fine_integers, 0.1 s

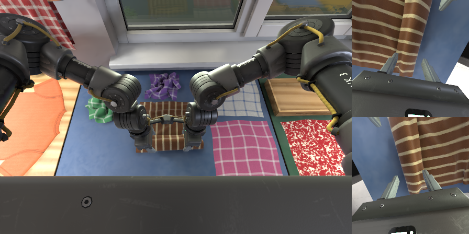R 353 -39 833, -2 17 -99, 100 5 -1, 63. L 347 91 834, 0 -18 -98, -100 -5 1, 63. Base. Head 0 62. Camera 115 0 1475, 47 0 -88, 0 -100 0
35348,-3871,83309,-20707,-21797,-1658,6305,34651,9101,83387,21824,-20639,1812,6274,0,0,0,-15,10811

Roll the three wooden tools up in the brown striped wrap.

35241,-3908,82532,-20722,-21851,-1870,6305,34488,9099,82615,21890,-20740,2016,6326,-2,1,3,-42,10815
